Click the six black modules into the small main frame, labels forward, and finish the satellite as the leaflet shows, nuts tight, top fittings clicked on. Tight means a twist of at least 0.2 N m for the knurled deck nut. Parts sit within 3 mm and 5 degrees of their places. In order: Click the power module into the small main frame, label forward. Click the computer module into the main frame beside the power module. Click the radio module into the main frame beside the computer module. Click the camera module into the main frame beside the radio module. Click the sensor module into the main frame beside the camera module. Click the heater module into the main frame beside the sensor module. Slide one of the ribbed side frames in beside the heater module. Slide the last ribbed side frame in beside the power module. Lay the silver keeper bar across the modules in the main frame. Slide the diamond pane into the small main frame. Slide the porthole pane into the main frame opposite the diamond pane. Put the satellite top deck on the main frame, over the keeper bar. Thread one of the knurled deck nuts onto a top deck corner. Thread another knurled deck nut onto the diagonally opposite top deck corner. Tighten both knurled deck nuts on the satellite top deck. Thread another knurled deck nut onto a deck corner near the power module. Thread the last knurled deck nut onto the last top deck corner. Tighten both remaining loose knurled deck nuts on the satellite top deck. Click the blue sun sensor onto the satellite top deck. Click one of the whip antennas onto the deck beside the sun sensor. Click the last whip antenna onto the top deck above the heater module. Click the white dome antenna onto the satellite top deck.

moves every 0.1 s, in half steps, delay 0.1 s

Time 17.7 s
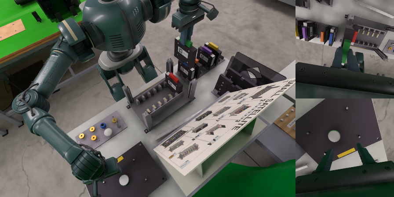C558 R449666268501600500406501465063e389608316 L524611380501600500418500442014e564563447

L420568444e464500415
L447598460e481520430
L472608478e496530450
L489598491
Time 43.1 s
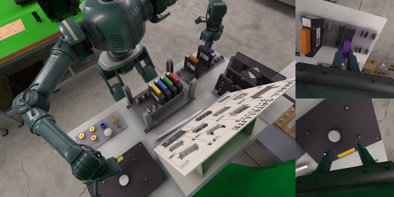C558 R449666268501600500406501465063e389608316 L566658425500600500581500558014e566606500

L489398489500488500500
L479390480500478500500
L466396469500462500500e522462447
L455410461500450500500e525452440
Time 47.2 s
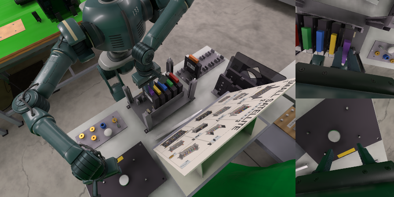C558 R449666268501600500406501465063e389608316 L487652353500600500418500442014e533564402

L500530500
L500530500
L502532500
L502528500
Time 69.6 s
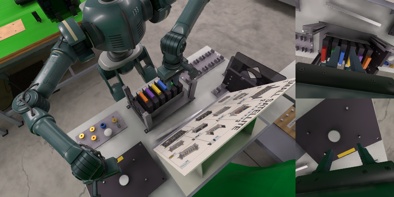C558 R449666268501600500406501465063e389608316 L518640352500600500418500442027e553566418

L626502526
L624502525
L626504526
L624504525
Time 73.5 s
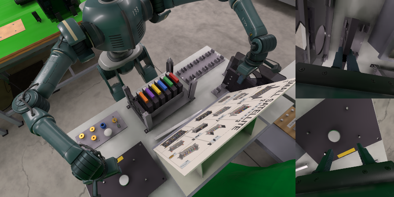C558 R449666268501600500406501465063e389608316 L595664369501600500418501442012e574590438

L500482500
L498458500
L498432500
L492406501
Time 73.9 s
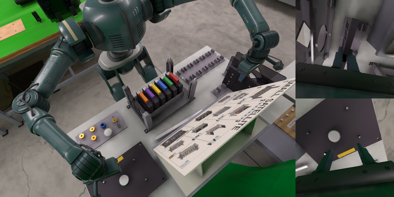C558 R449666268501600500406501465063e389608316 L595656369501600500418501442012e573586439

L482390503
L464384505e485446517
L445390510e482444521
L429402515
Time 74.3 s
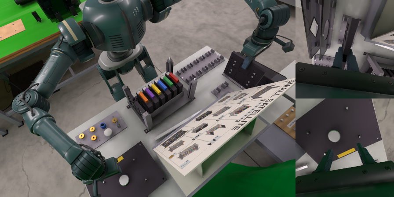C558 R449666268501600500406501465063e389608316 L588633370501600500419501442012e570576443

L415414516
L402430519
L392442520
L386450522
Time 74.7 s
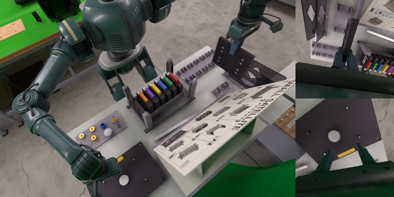C558 R449666268501600500406501465063e389608316 L568617373501600500419501442012e567568448

L384454521e477462510
L384458521e473460506
L384460519e472462500
L388476520e474468494
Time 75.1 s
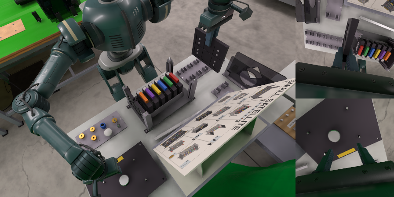C558 R449666268501600500406501465063e389608316 L543608377501600500419501442012e562560450

L394504520e479474490
L417534514e489488487
L451556506e499502486
L480556502e507510488
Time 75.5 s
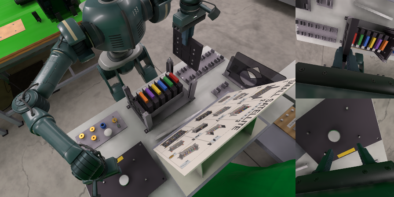C558 R449666268501600500406501465063e389608316 L526613380501600500419501442012e559556447

L494540502e506510494
L498522500500500502500e504506496
L500512498
hold
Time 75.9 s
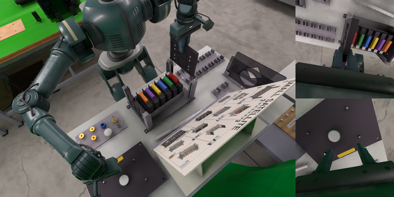C558 R449666268501600500406501465063e389608316 L525619380500600500419500442012e560558447

L500502500
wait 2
L500508500
L500520500
L500528502
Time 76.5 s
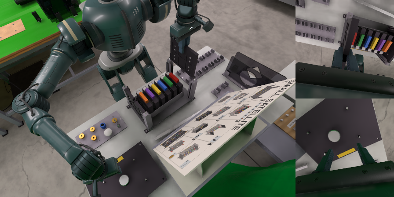C558 R449666268501600500406501465063e389608316 L525620380500600500419500442012e560558446

L500534500
L500544500
L498556500
L500570500
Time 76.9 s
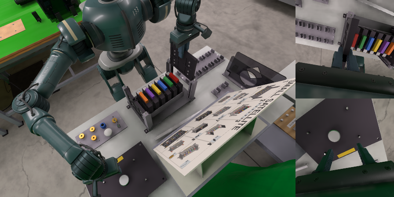C558 R449666268501600500406501465063e389608316 L525630380500600500419500442012e562562444

L500580500
L500582500e508522477
L500580500e506522474
L500568500e506520476
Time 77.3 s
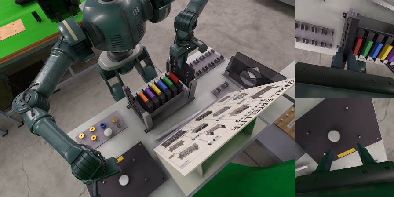C558 R449666268501600500406501465063e389608316 L525647380500600500418500442012e564567438

L500552500e505518480
L500534500e503512488
L500522500e503508492
L500510500e500504496
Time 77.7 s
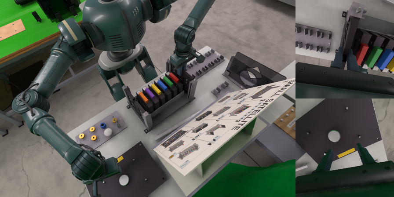C558 R449666268501600500406501465063e389608316 L525656380500600500418500442012e565569435

Le500502498
hold
hold
L500506500500500502516
hold
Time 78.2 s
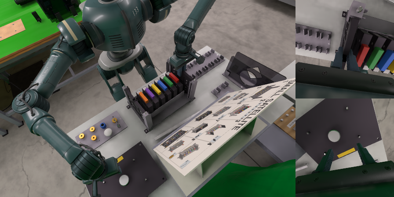C558 R449666268501600500406501465063e389608316 L525657380500600500418500442012e565570435

hold
hold
hold
hold
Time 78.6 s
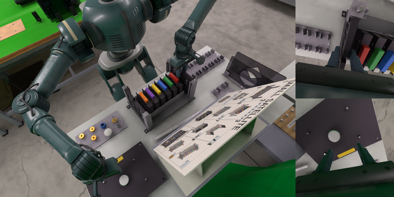C558 R449666268501600500406501465063e389608316 L525658380499600500418499442028e565570435

L500494500
L500482502
L500462500
L500440496500502498500
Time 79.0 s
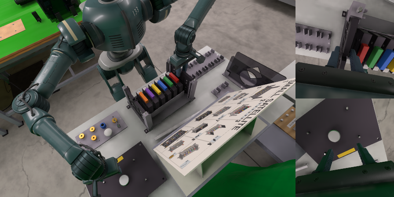C558 R449666268501600500406501465063e389608316 L525654381499600500418499442028e565569437

L499440484498514498500
L494460467494530496500
L492488449492548493500
L491508431491560491500e484506449
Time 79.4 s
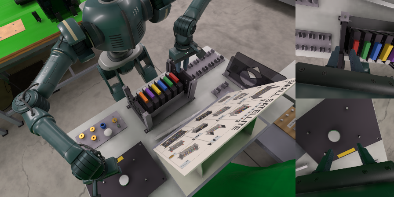C558 R449666269501600500406501465063e389608316 L524645376502600497411500455028e564566437

L490520423491570489500e480512440
L488524419489574485500
L488524417489576483500
L488524415491576483500
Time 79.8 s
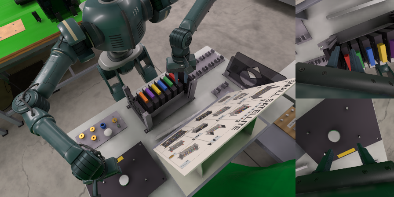C558 R449666268501600500406501465063e389608316 L522650357508599487401510512028e559570422

L488526415492576479500
L488528415492576477500e468522443
L488538419494572477500
L492552423496566478500
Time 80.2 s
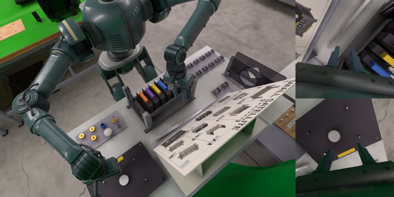C558 R449666268501600499406501465063e389608316 L520656339514596477424525560028e553576409

L495574431498556480500
L498592446497542484500
L501594464497526490500
L501582480498514494500
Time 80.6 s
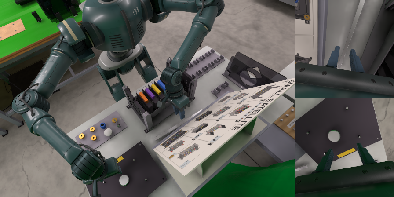C558 R449666268501600500406501465063e389608316 L519671328516595472449532580028e549585401

L503562490498506496500
L502540494
L502522498
L502512500
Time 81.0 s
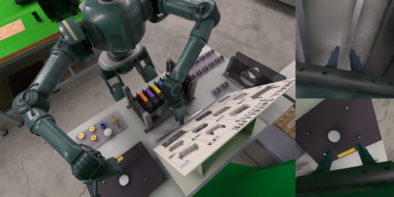C558 R449666268501600500406501465063e389608316 L520683326518594470454534582028e546594397

L500508500
hold
L500500500
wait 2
L498506500498500500500
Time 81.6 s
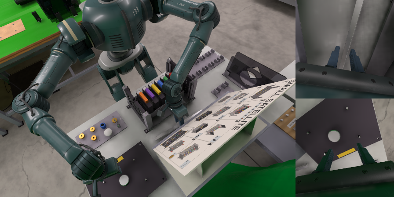C558 R449666268501600500406501465063e389608316 L520684326517594470454534582028e546595397

L498514502496498500500e494500496
L498520502
L500518498
L502514498
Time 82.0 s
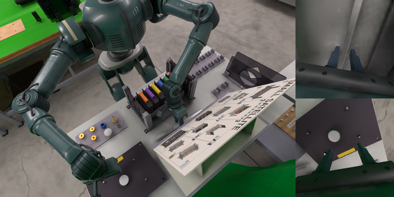C558 R449666268501600500406501465063e389608316 L520687326518593469453536581028e545596396

L502508498
hold
L500502500
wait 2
L500500500500500500472
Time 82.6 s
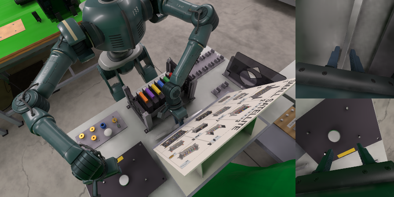C558 R449666268501600500406501465063e389608316 L520688326518593469453536581028e545596396

hold
hold
hold
L500502500
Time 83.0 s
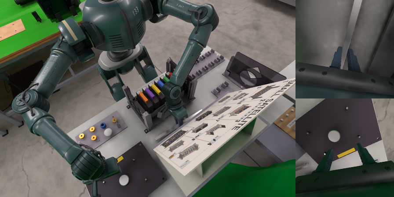C558 R449666269501600500406501465063e389608316 L520688326518593469453536581014e545596396

L500488500
L500472502
L498440504
L496412506
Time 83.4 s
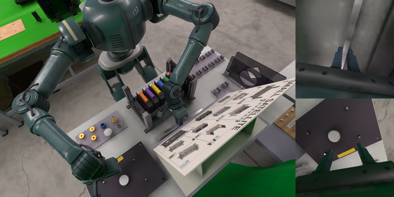C558 R449666268501600500406501465063e389608316 L520684326518593469453536581014e546592397

L493390508
L493378510502500500500
L491372513e502430532
L487374519504500502500e499432534
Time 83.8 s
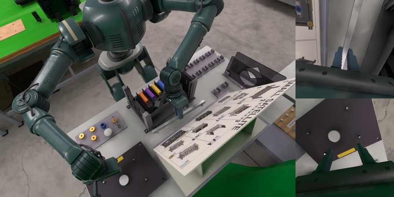C558 R449666268501600500406501465063e389608316 L519664328518593469453536581014e548582401

L475388538510498507500e499442534
L463406561515496509500
L452440581521494512500
L445472592525492516500
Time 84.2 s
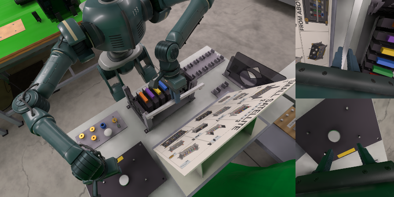C558 R449666268501600500406501465063e389608316 L512638338514596476450527582014e548568410

L443494594527492516500
L449502586525492514500
L459518567519494511500e504500502
L470532548513496509500
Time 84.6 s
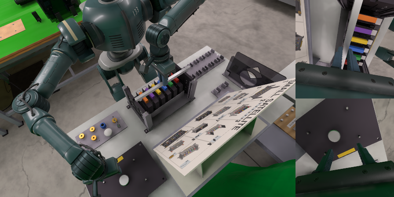C558 R449666268501600500406501465063e389608316 L501637356504600494443507582014e550567413

L484534527508498505500
L493528510
L498518502502500500500
L500510500
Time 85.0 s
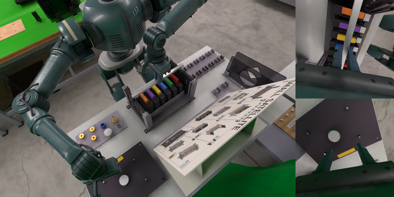C558 R449666268501600500406501465063e389608316 L498644361501600499442502582014e550569411

hold
hold
L500500500
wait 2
L500506500
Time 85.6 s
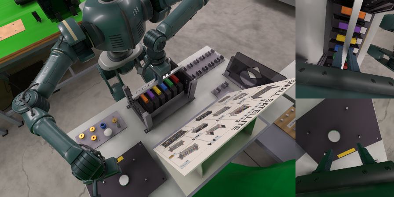C558 R449666268501600500406501465063e389608316 L498644361501600499442501582014e550569411

L500516500502500502500
L498524502
L500526500
L500524500
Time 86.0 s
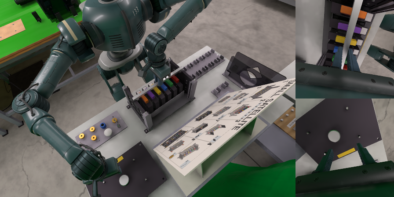C558 R449666268501600500406501465063e389608316 L497648361500600500442500582014e550571410

L500520500
L500512500
hold
hold
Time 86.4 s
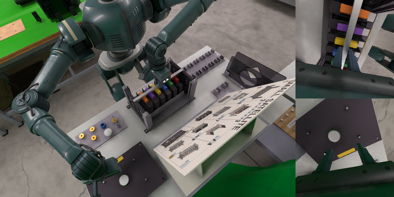C558 R449666268501600500406501465063e389608316 L498652361500600500442500582014e551573409

L500502500500500500515
L500502500500500500514
hold
hold
L500492500
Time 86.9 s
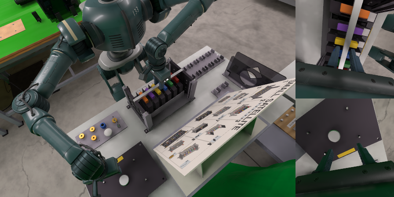C558 R449666268501600500406501465063e389608316 L498652361500600500442500582028e551573409

L500480500
L506462500500498500500
L518446503500492500500
L541450509500484500500e519474542
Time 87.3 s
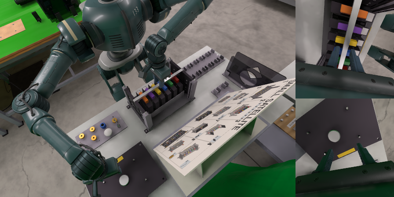C558 R449666268501600500406501465063e389608316 L498648361500600500442500581028e551572410

L567472513500474500500
L589490517500466500500
L605500522500460500500
L613502522500456500500
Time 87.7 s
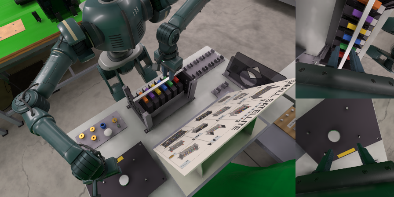C558 R449666268501600500406501465063e389608316 L514641364500600499426500567028e560569425

L617502523502456500500
L617502523502456500500e533510567
L615502523500456498500
L615500523500456498500
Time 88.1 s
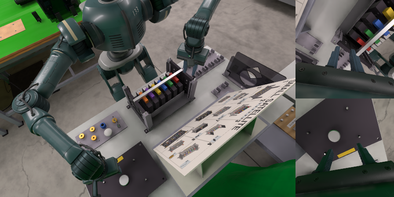C558 R449666268501600500406501465063e389608316 L538641370499600500408499540028e568572439

L617500523500456498500
L615502523500456500500
L613502522502456500500e511512539
L615504523502456498500
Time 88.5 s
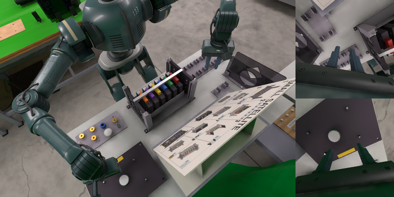C558 R449666268501600500406501465063e389608316 L562641375499600500400499508028e572576450

L615502523500456498500
L615502523500456498500e514532521
L615502523500456498500e513532511
L615502523500456498500e506516500
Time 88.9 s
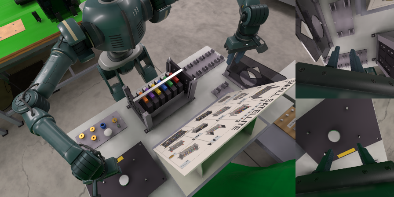C558 R449666268501600500406501465063e389608316 L587642381500600500403500476028e574581454

L615500523500456498500
L609504520500458500500
L599512517500462500500
L577528514500470498500
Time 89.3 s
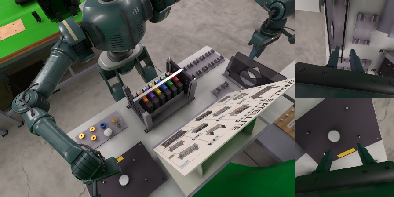C558 R449666268501600500406501465063e389608316 L611643386499600501416500446028e575585451

L550546508500480498500
L526552502500490498500
L510540499
L502524500
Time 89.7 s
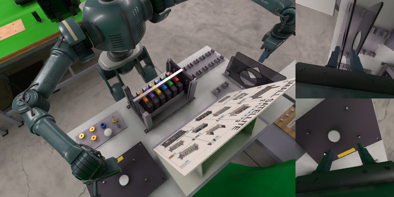C558 R449666268501600500406501465063e389608316 L620651388500600501423500436028e575589448

L500512500
L500506500
hold
hold
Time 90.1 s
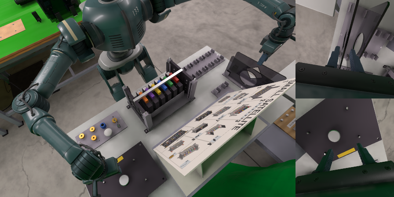C558 R449666268501600500406501465063e389608316 L620654388500600501423501436028e576590448

L498510500
L498520500
L500530500
L500534500
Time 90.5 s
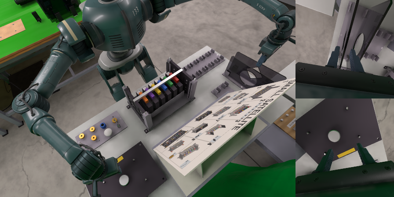C558 R449666268501600500406501465063e389608316 L620658388500600501423501436028e576592448

L500530500
L500520500
L500510500
L500506500
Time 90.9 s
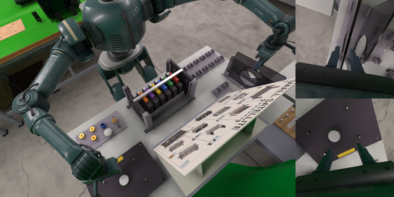C558 R449666268501600500406501465063e389608316 L620663388500600501423501436028e576594447

hold
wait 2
L500500500500500500473
hold
hold
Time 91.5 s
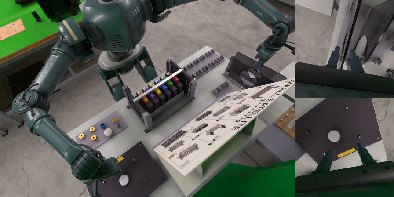C558 R449666268501600500406501465063e389608316 L620663388500600501423501436026e576594447

hold
hold
hold
L500492500
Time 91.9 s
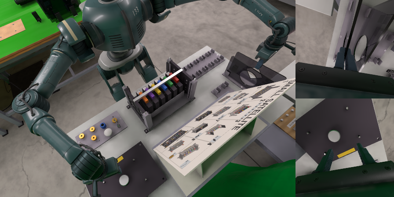C558 R449666268501600500406501465063e389608316 L620663388500600501423501436005e576594447

L500480500
L500454498
L500424500
L500396498
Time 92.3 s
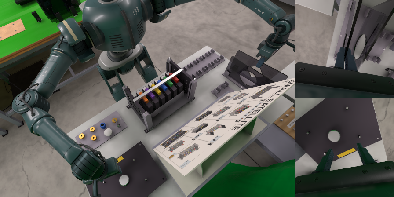C558 R449666268501600500406501465063e389608316 L620657388500600501423501436005e576590448

L500378500
L498370500
L496368500
L484372493500506500500
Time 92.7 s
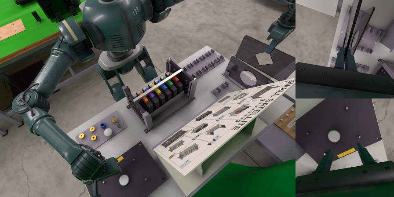C558 R449666268501600500406501465063e389608316 L620631388500600501423501436005e573581446

L469376488500514500500
L447390480500524500500
L424412472500532500500e476452494
L407440463500540500500e480460502
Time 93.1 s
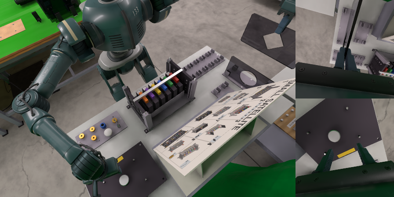C558 R449666268501600500406501465063e389608316 L612606385500600500416501446005e568571442

L397466460500544500500
L391484458500546500500
L387494457500548500500
L385498455500548502500
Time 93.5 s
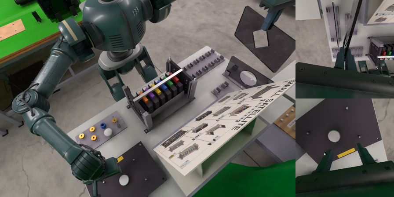C558 R449666268501600500406501465063e389608316 L590600375501600500403501476005e566567443

L387500455500548502500
L387502455500548502500e480484470
L387500457500548500500
L389498458500548500500
